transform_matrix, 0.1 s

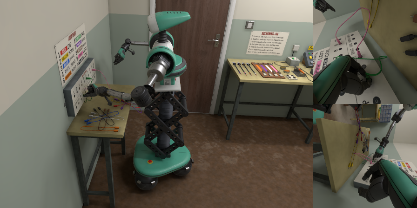R 428 -318 981, 71 25 -65, -34 94 -1, 10, tips 15 29 124, 15 65 126, 6 44 74, -10 40 66, -22 39 60. L 552 173 927, 92 0 -39, 0 100 1, 0, tips 18 -37 124, 16 -57 125, 6 -45 63, -10 -43 55, -22 -42 51. Base. Camera 36 1625 1768, 1 -85 -52, -100 -3 4
right matrix: -0.614 -0.336 0.714 0.428 -0.226 0.942 0.249 -0.318 -0.756 -0.008 -0.654 0.981; gripper: 0.010; thumb: 0.015 0.029 0.124; index: 0.015 0.065 0.126; middle: 0.006 0.044 0.074; ring: -0.010 0.040 0.066; little: -0.022 0.039 0.060
left matrix: -0.393 -0.001 0.920 0.552 0.007 1.000 0.004 0.173 -0.920 0.008 -0.393 0.927; gripper: 0.000; thumb: 0.018 -0.037 0.124; index: 0.016 -0.057 0.125; middle: 0.006 -0.045 0.063; ring: -0.010 -0.043 0.055; little: -0.022 -0.042 0.051
base: 0.000 0.000 0.000

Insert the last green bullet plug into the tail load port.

right matrix: -0.616 -0.336 0.712 0.431 -0.226 0.942 0.249 -0.318 -0.754 -0.008 -0.656 0.980; index: 0.015 0.064 0.126; middle: 0.006 0.043 0.074; ring: -0.010 0.040 0.065; little: -0.021 0.039 0.060
left matrix: -0.387 -0.008 0.922 0.564 0.008 1.000 0.012 0.176 -0.922 0.011 -0.387 0.928; thumb: 0.019 -0.067 0.110; index: 0.022 -0.030 0.111; ring: -0.010 -0.043 0.056
